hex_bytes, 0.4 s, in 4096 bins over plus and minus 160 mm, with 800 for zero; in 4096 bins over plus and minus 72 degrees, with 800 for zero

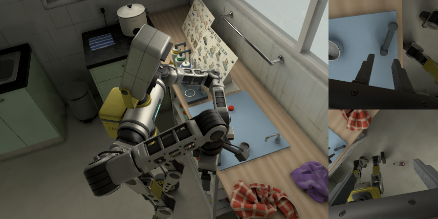R 55 679 368, 0 100 0, -26 0 -96, 110. L 153 1064 700, 0 100 0, -100 0 5, 34. Base. Camera 1158, -9 74 67, 99 12 0

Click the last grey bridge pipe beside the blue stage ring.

80080080080080080000093483A90780080587DB00800800800
